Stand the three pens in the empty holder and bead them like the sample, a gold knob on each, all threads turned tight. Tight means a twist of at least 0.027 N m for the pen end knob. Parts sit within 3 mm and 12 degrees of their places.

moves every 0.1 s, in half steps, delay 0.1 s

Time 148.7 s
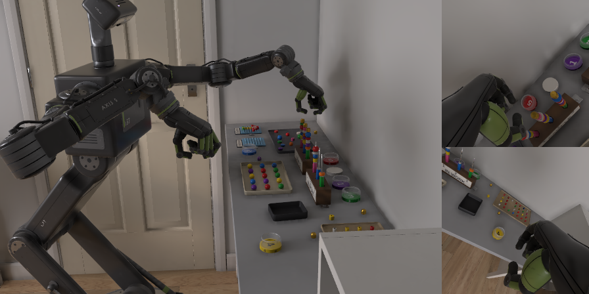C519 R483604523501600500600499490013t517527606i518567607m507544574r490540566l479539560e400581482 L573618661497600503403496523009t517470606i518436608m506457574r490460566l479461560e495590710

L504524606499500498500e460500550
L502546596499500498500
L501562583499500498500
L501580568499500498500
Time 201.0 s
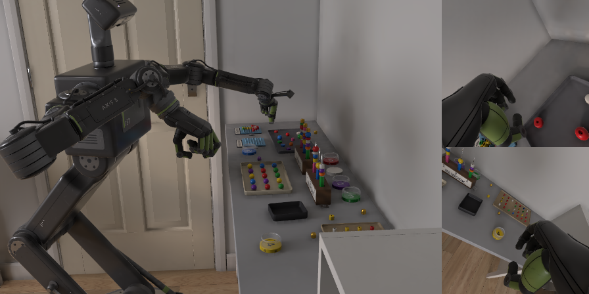C519 R483604523501600500600499490013t517527606i518567607m507544574r490540566l479539560e400581482 L551653756504599517476517404011t517471606i518435608m506456574r490459566l479461559e468593735

L498498500500498500500
L499510498
L499522496
L497532497
L497536497
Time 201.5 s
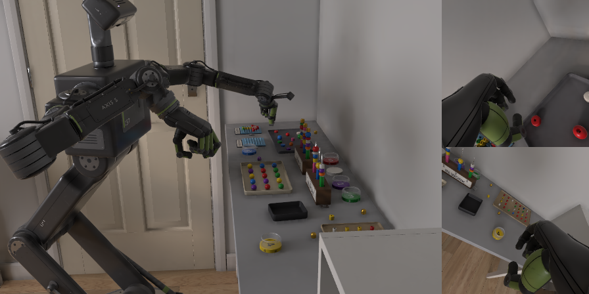C519 R483604523501600500600499490013t517527606i518567607m507544574r490540566l479539560e400581482 L551655756504599517477517404011t517471606i518435608m506456574r490459566l479461559e469594735

L499530498
L500518500
L502508499
L507502498
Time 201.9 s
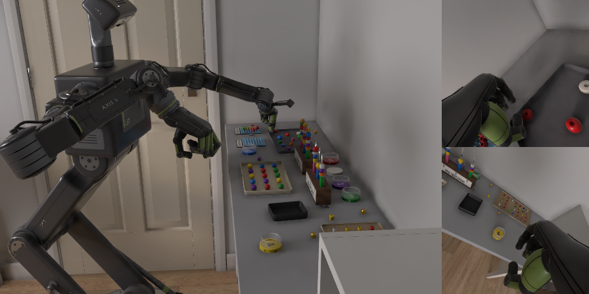C519 R483604523501600500600499490013t517527606i518567607m507544574r490540566l479539560e400581482 L551662756504599517477517404011t517471606i518435608m506456574r490459566l479461559e470596734

L509498498
L511496497
hold
hold
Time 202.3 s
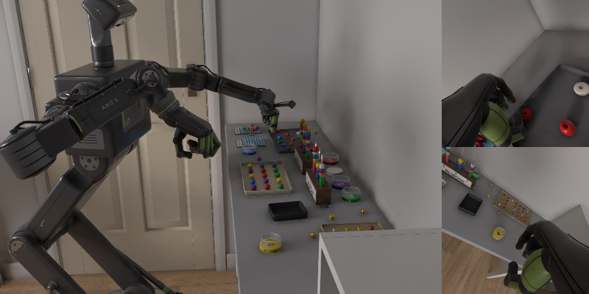C519 R483604523501600500600499490013t517527606i518567607m507544574r490540566l479539560e400581482 L553663755504599517477517404011t517471606i518435608m506456574r490459566l479461559e472597732

L496486499
L496474501
L498468500500504500500
L500470498500510500500
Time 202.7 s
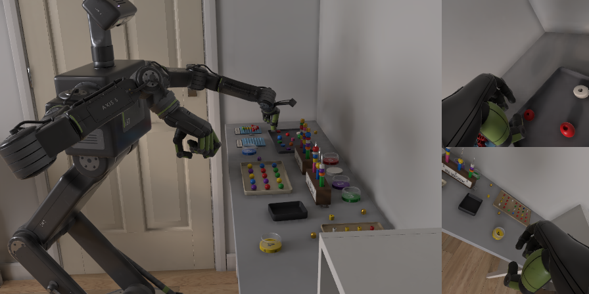C519 R483604523501600500600499490013t517527606i518567607m507544574r490540566l479539560e400581482 L553660755504599517477517404011t517471606i518435608m506456574r490459566l479461559e471596733

L503480497498518501500
L503488495495526503500
L502492492495536505500
L501492494495542505500
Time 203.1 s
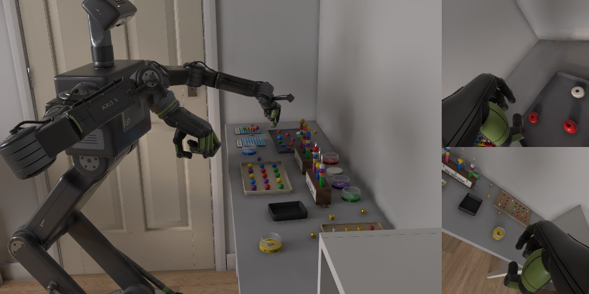C519 R483604523501600500600499490013t517527606i518567607m507544574r490540566l479539560e400581482 L554656754505599514464515408011t517471606i518435608m506456574r490459566l479461559e468594735

L504492493493546504500
L504492491493546504500
L504492493495544505500
L504492493495544505500
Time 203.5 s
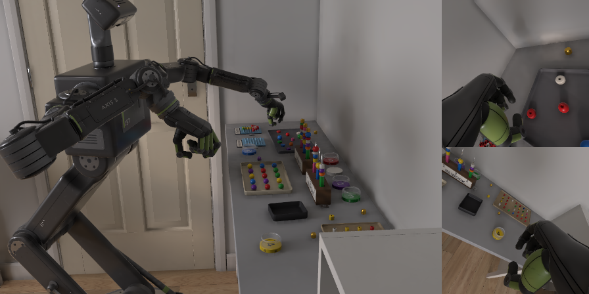C519 R483604523501600500600499490013t517527606i518567607m507544574r490540566l479539560e400581482 L555655753504600508435509424011t517471606i518435608m506456574r490459566l479461559e462590739

L504492493492546506500
L504492493492544506500
L506492493495538503500
L503492495496530501500
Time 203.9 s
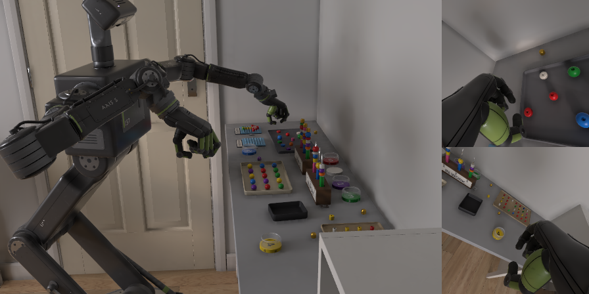C519 R483604523501600500600499490013t517527606i518567607m507544574r490540566l479539560e400581482 L556654751501600502413502450011t517471606i518435608m506456574r490459566l479461559e460588740

L500494498498516501500
hold
hold
hold
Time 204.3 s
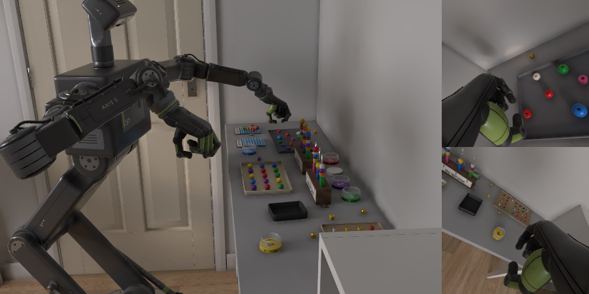C519 R483604523501600500600499490013t517527606i518567607m507544574r490540566l479539560e400581482 L557654750500600500407500463011t517471606i518435608m506456574r490459566l479461559e459588740

hold
L499498498
L497498495
hold
L499498498
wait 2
L499512498
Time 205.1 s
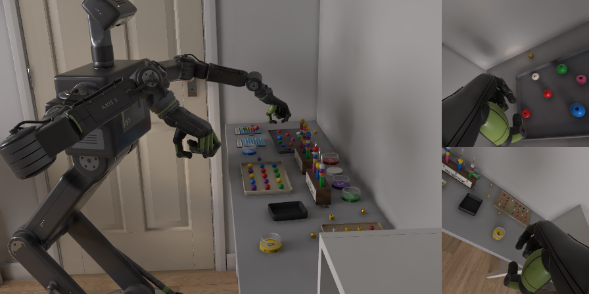C519 R483604523501600500600499490013t517527606i518567607m507544574r490540566l479539560e400581482 L557654750500600500407500463011t517471606i518435608m506456574r490459566l479461559e459588740

L499526498
L499534498
L499536498
L499530498
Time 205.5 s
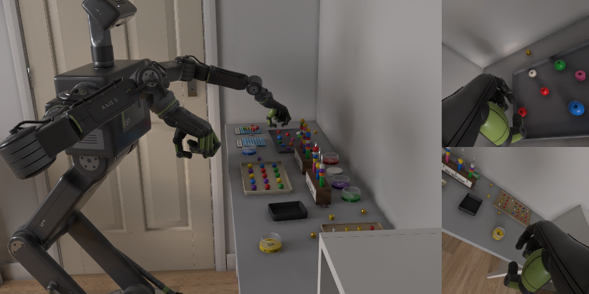C519 R483604523501600500600499490013t517527606i518567607m507544574r490540566l479539560e400581482 L557659749500600500407500463011t517471606i518435608m506456574r490459566l479461559e460589740

L498518500
L499506498
L499500498
hold
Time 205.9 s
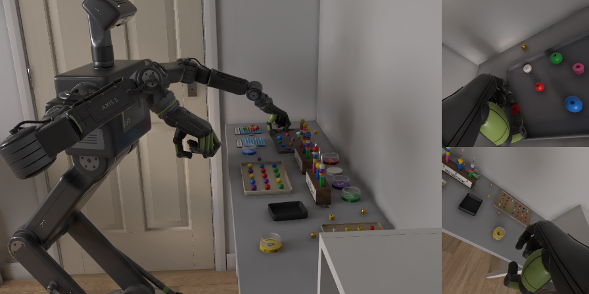C519 R483604523501600500600499490013t517527606i518567607m507544574r490540566l479539560e400581482 L557664749500600500407500463011t517471606i518435608m506456574r490459566l479461559e461591739

Lt500495500i500505500
hold
Li500505500
Lt500502500i500501500
Li500501499m500500499r500500499l500500499
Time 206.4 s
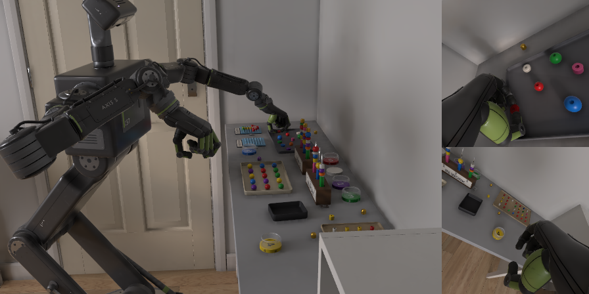C519 R483604523501600500600499490013t517527606i518567607m507544574r490540566l479539560e400581482 L557664749500600500407500463006t517467607i518439608m507456574r490459566l479461559e461591739

Lm500500498r500500498
Lt500499499i500501499l500500498
Li500501500m500500498
Lr500500499
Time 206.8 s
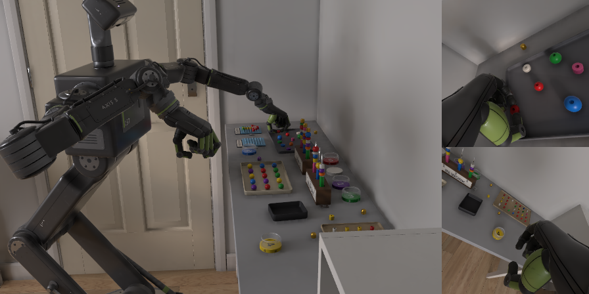C519 R483604523501600500600499490013t517527606i518567607m507544574r490540566l479539560e400581482 L557664749500600500407500463007t517469606i518439608m507456572r490459564l479461558e461591739

hold
Li500502499
L500496500
hold
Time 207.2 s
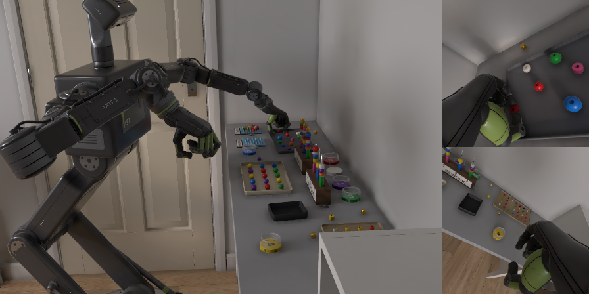C519 R483604523501600500600499490013t517527606i518567607m507544574r490540566l479539560e400581482 L557664749500600500407500463006t517469606i518439608m507456571r490460563l479461557e461591739

L500496498
hold
hold
L498486500
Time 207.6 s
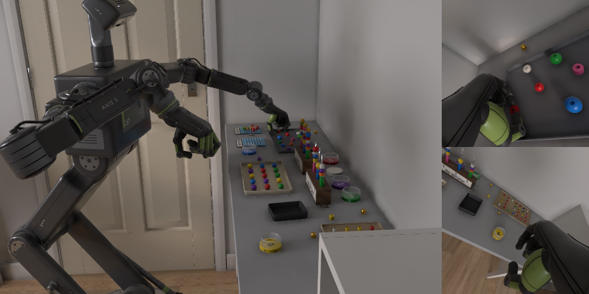C519 R483604523501600500600499490013t517527606i518567607m507544574r490540566l479539560e400581482 L557664749500600500407500463006t517469606i518440607m507456571r490460563l479461557e462591739

L498472500
L499454498
L500442494500502500500
L502432478500504500500
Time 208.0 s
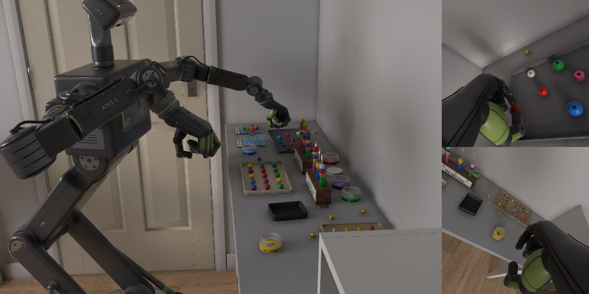C519 R483604523501600500600499490013t517527606i518567607m507544574r490540566l479539560e400581482 L557657749500600500407500463006t517469606i518440607m507456571r490460563l479461557e460589740

L503430455500506502500
L503438431500508502500
L506448411500512502500
L508452403500512502500
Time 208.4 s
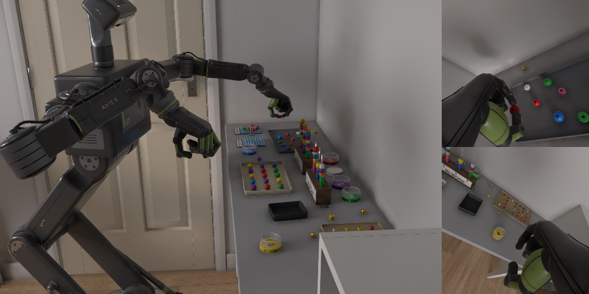C519 R483604523501600500600499490013t517527606i518567607m507544574r490540566l479539560e400581482 L558643737500600500405499468006t517469606i518440607m507456571r490460563l479461557e459586741

L508454403500512502500
L507454401500512502500e528500489
L508452403500512502500
L509452401500514502500
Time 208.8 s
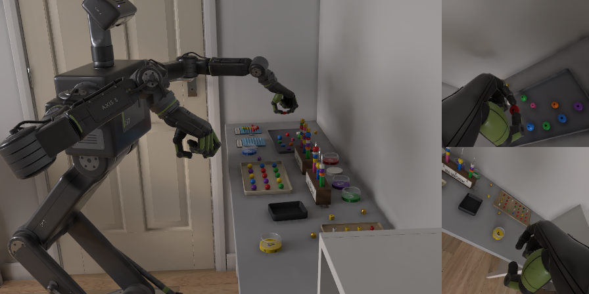C519 R483604523501600500600499490013t517527606i518567607m507544574r490540566l479539560e400581482 L559633716498600500403498477006t517469606i518440607m507456571r490460563l479461557e463587739

L506454403499514504500
L506454403499512504500
L508454403500512502500
L509456401500512502500
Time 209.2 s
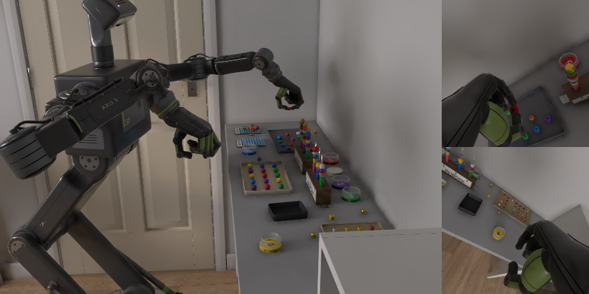C519 R483604523501600500600499490013t517527606i518567607m507544574r490540566l479539560e400581482 L561623694496600500401496487006t517469606i518440607m507456571r490460563l479461557e473588733

L507460401500512502500e555494456
L507466399500514502500
L507472399500514502500
L506484396498512501500
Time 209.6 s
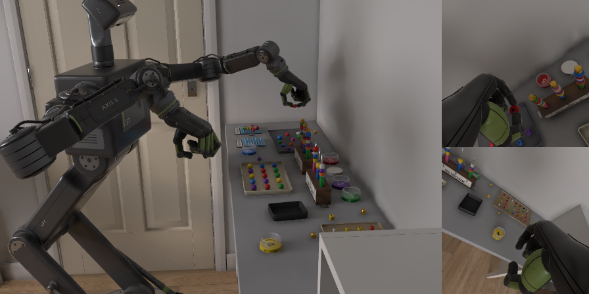C519 R483604523501600500600499490013t517527606i518567607m507544574r490540566l479539560e400581482 L563615672495600501400495497006t517469606i518440607m507456571r490460563l479461557e485588723

L507492394498512500500
L508496395500512500500
L508498397500512502500e545494431
L507498394500512502500
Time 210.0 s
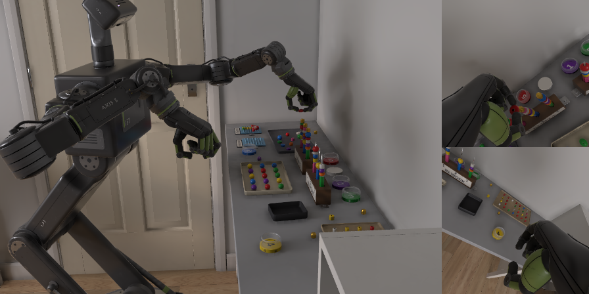C519 R483604523501600500600499490013t517527606i518567607m507544574r490540566l479539560e400581482 L565613649494600501400494506006t517469606i518440607m507456571r490460563l479461557e496588709

L506498396500512500500
L507504394500512500500
L508508395500512502500
L508510397500512502500
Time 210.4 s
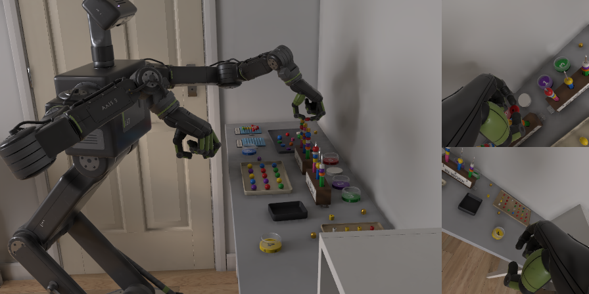C519 R483604522501600500600499490013t517527606i518567607m507544574r490540566l479539560e400581482 L566614625493600502401492515006t517469606i518440607m507456571r490460563l479461557e504588692

L508514397500512500500
L508516397500512500500e513490408
L507516399500512500500
L507512409500512500500
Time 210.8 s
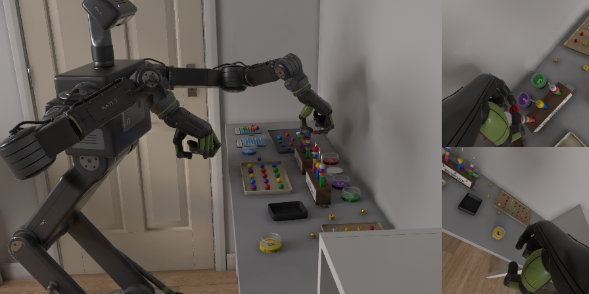C519 R483604522501600500600499490013t517527606i518567607m507544574r490540566l479539560e400581482 L568618601491600503403491524006t517469606i518440607m507456571r490460563l479461557e508587672

L506514421500510500500
L505508441498506500500
L501504463498504500500
L500500485
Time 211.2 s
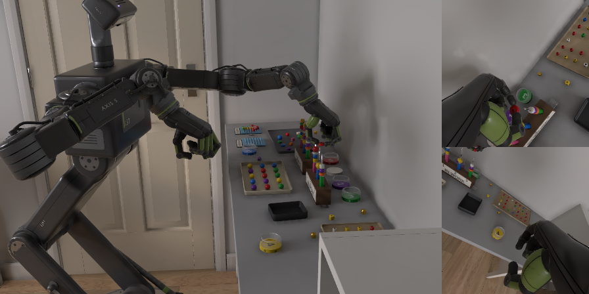C519 R483604522501600500600500490013t517527606i518567607m507544574r490540566l479539560e400581482 L569621585490599504405490531006t517469606i518440607m507456571r490460563l479461557e507585654

hold
L499498504
hold
hold
hold
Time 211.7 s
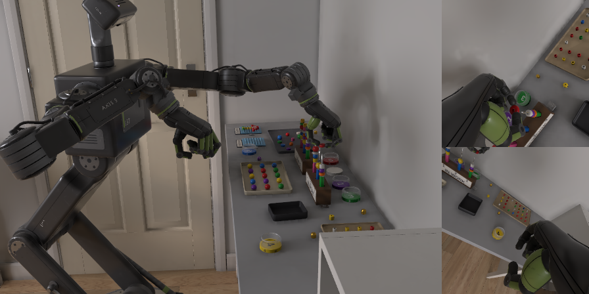C519 R483604522501600500600499490013t517527606i518567607m507544574r490540566l479539560e400581482 L569621584491599504406490531006t517469606i518440607m507456571r490460563l479461557e507585652

L497498503
L497498505
hold
hold
hold
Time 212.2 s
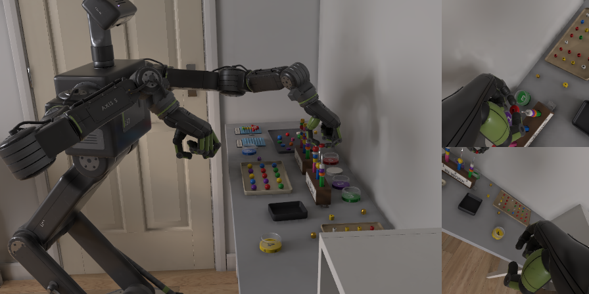C519 R483604522501600500600499490013t517527606i518567607m507544574r490540566l479539560e400581482 L569621584491600504406490531006t517469606i518440607m507456571r490460563l479461557e507586652

L497506503496500499500
L495512503492500500500
L495514503
L496512501
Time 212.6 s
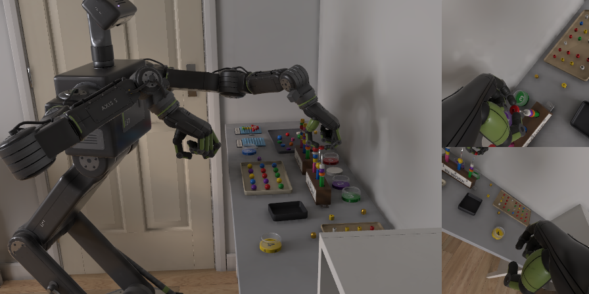C519 R483604522501600500600499490013t517527606i518567607m507544574r490540566l479539560e400581482 L569623584491600500406491532006t517469606i518440607m507456571r490460563l479461557e507587654

L498510501498502500500
L499508504
L503508505
L503506505
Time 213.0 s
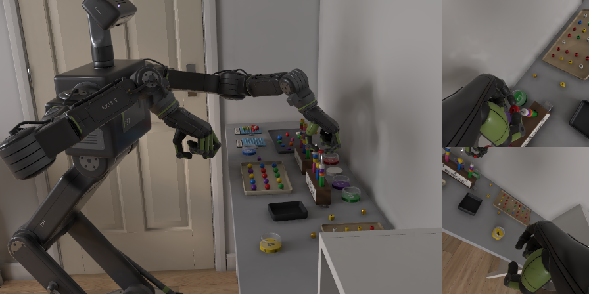C519 R483604522501600500600499490013t517527606i518567607m507544574r490540566l479539560e400581482 L569626584491600499406491533006t517469606i518440607m507456571r490460563l479461557e507589655

L501506504
L499506504
L498512501
L498520501
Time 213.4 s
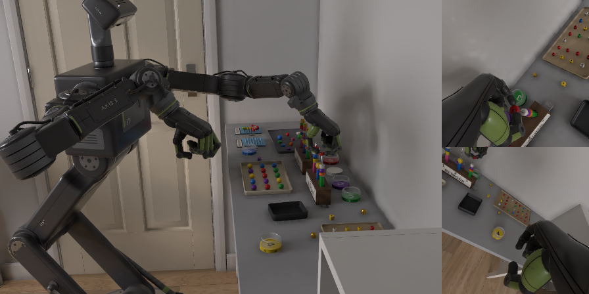C519 R483604522501600500600499490013t517527606i518567607m507544574r490540566l479539560e400581482 L569628584491600499406491533006t517469606i518440607m507456571r490460563l479461557e507590655

L498522501
L498520501
L498510501
Lt501500501
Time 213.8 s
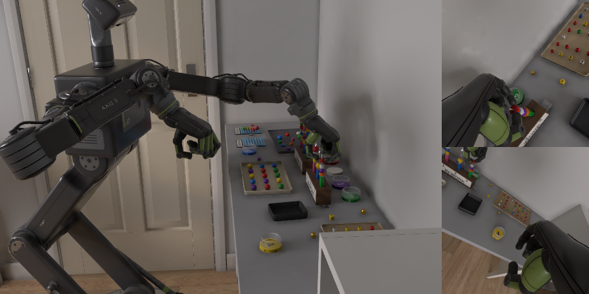C519 R483604522501600500600499490013t517527606i518567607m507544574r490540566l479539560e400581482 L569633584491600499406491532006t517469606i518440607m507456571r490460563l479461557e507593655

hold
Lt500499500i500501500
hold
Lt500500499
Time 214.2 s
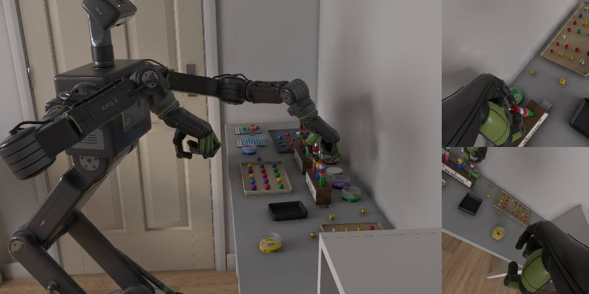C519 R483604522501600500600499490013t517527606i518567607m507544574r490540566l479539560e400581482 L569633584491600499406491532006t518468606i518440608m507456571r490460563l479461557e507593655

Lt500501500i500499500m500500501r500500501
Lt500502500i500497500m500500502r500500502l500500501
Lt500503500i500495500l500500502
Lt500502500i499496500m500500502r500500502
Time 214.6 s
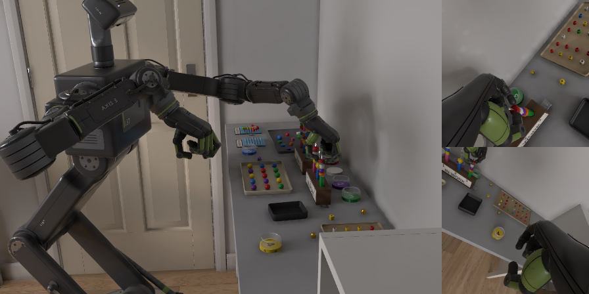C519 R483604522501600500600499490013t517527606i518567607m507544574r490540566l479539560e400581482 L569633584491600499406491533008t518470606i518438608m507456573r490460565l478461558e507593655

hold
L497494503
L497480503
L499462504
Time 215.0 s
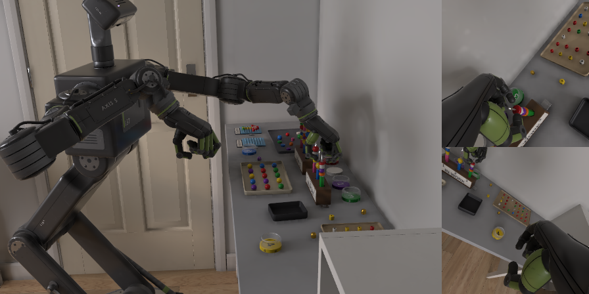C519 R483604522501600500600499490013t517527606i518567607m507544574r490540566l479539560e400581482 L569632584491600499406491532011t518471606i517435608m507456574r490460566l478461559e507593655

L498442508
L496434517t500501500i500499500e506464510
L494446540500502500500e505474538
L491468566500506500500
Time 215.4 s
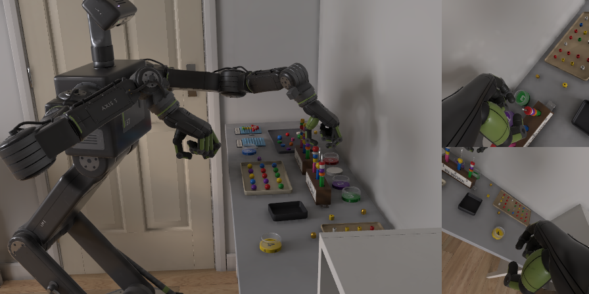C519 R483604522501600500600499490013t517527606i518567607m507544574r490540566l479539560e400581482 L569620586491600499406492533012t518472606i517434608m507456574r490460566l478461559e507587657

L490484588500508498500
L488496602500510498500
L487498608498512500500
L486498610500512500500
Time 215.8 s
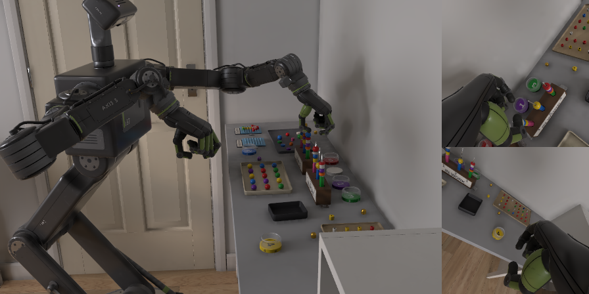C519 R483604523501600500600499490013t517527606i518567607m507544574r490540566l479539560e400581482 L567618606492600500408493539013t518472606i517434608m507456574r490460566l478461559e508589675

L487498608500510498500e474506594
L487498606500510498500
L487498608500510500500
L486498610500510500500
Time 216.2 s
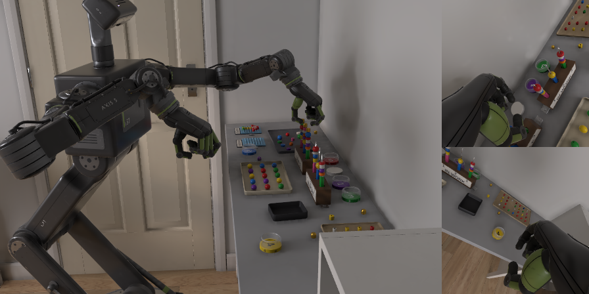C519 R483604522501600500600499490013t517527606i518567607m507544574r490540566l479539560e400581482 L565618630494600501412494546013t518472606i517434608m507456574r490460566l478461559e502591697

L489498609499510498500
L489498609499510498500
L487498608500510500500
L487498608500510500500
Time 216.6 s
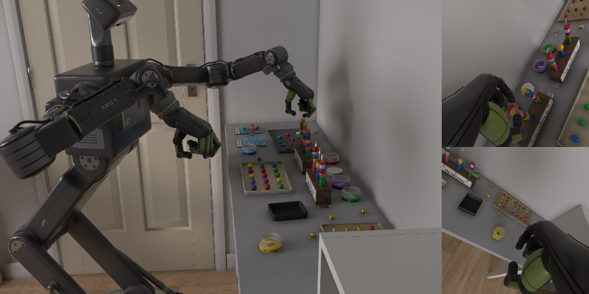C519 R483604523501600500600499490013t517527606i518567607m507544574r490540566l479539560e400581482 L563618654495600501415496553013t518472606i517434608m507456574r490460566l478461559e492592714

L487500608500510498500
L487504608500510498500e450490549
L487514606500510498500e449490545
L488524604500512498500e453494538
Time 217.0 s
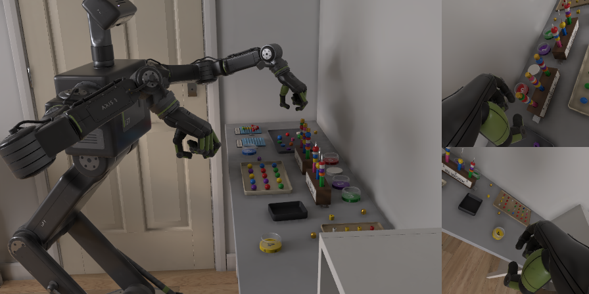C519 R483604523501600500600499490013t517527606i518567607m507544574r490540566l479539560e400581482 L560619678497600501420497560013t518472606i517434608m507456574r490460566l478461559e481591726

L489536600499512498500
L488546594499510498500
L489556590500510498500
L489564584500510498500
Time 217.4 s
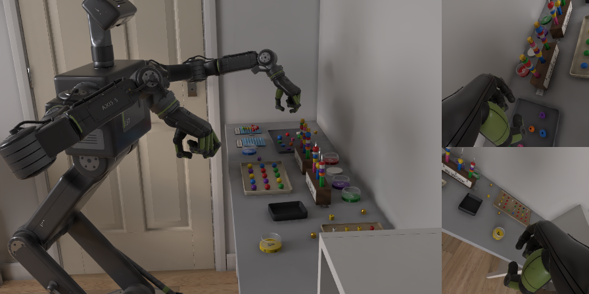C519 R483604523501600500600499490013t517527606i518567607m507544574r490540566l479539560e400581482 L558628700498600500425499566013t518472606i517434608m507456574r490460566l478461559e471590734

L490570578500510498500
L491572576500510498500
L490566570500510498500
L491556560502508499500
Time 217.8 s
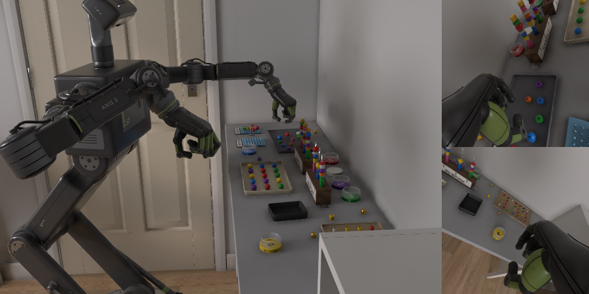C519 R483604523501600500600499490013t517527606i518567607m507544574r490540566l479539560e400581482 L557644717499600499431500572013t518472606i517434608m507456574r490460566l478461559e468593736

L493542544502506499500
L495524526500504498500
L498510510
L498500501
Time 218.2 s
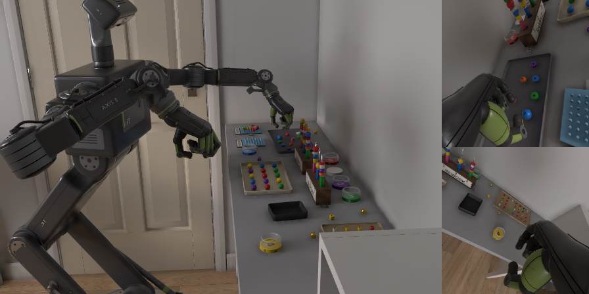C519 R483604523501600500600499490013t517527606i518567607m507544574r490540566l479539560e400581482 L556653726500600500434500575013t518472606i517434608m507456574r490460566l478461559e469596734

hold
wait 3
L499496498
hold
L499496498
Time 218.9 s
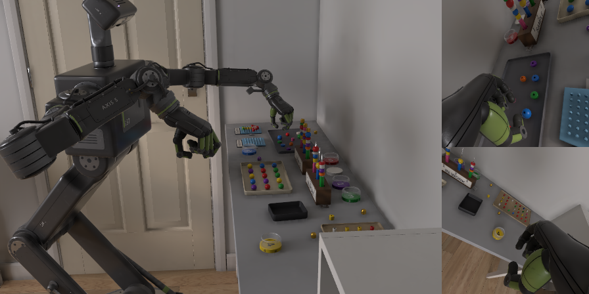C519 R483604523501600500600499490013t517527606i518567607m507544574r490540566l479539560e400581482 L556653725500600500434500575013t518472606i517434608m507456574r490460566l478461559e469596734

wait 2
L498500500
L498512500
L496526499
L496536501
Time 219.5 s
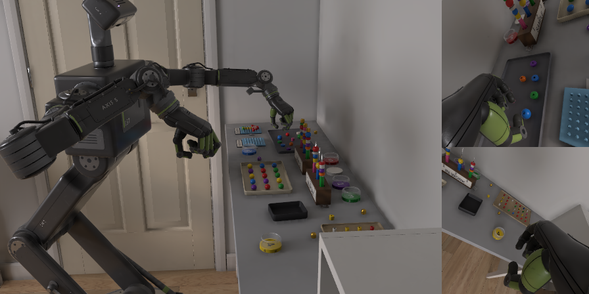C519 R483604523501600500600499490013t517527606i518567607m507544574r490540566l479539560e400581482 L556654725500600500433500575013t518472606i517434608m507456574r490460566l478461559e469597734

L496538499
L498530500
L498520500
hold
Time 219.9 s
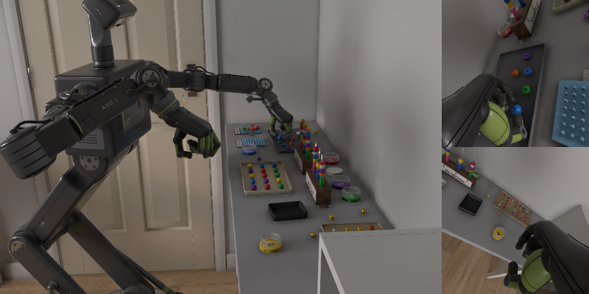C519 R483604523501600500600499490013t517527606i518567607m507544574r490540566l479539560e400581482 L556662725500600500433500575013t518472606i517434608m507456574r490460566l478461559e470600733

hold
hold
Lt500495500i501505500
L498498500
Li501505500
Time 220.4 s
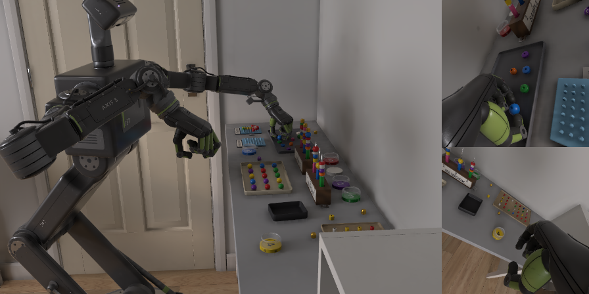C519 R483604523501600500600499490013t517527606i518567607m507544574r490540566l479539560e400581482 L556663725500600500434500575011t518471606i518435608m507456574r490460566l478461559e470600733

Lt500502500i500501499
Lt500501500i500501499m500500499r500500498l501500499
Lt500500499i500502499m500500498l501500498
Lm500500497r500500497
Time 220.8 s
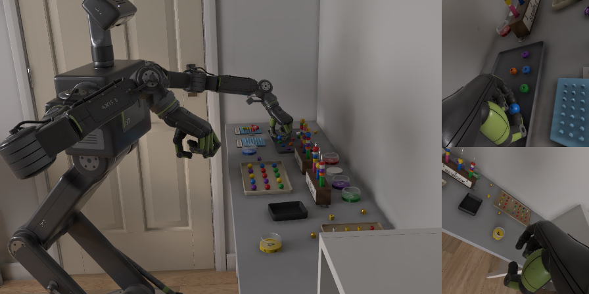C519 R483604523501600500600499490013t517527606i518567607m507544574r490540566l479539560e400581482 L556663725500600500434500575009t518470606i518438608m507456574r490460566l479461559e470600733

hold
Lt500499500m500500498l500500499
hold
hold
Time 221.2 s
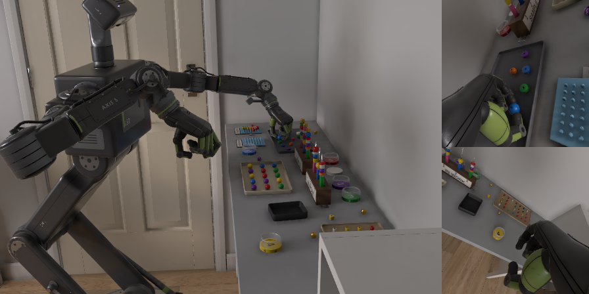C519 R483604523501600500600499490013t517527606i518567607m507544574r490540566l479539560e400581482 L556663725500600500433500575008t518469606i518438608m507456571r490460563l479461557e470600733

L499486498
L499474498
L498456500
L499440496e498474510
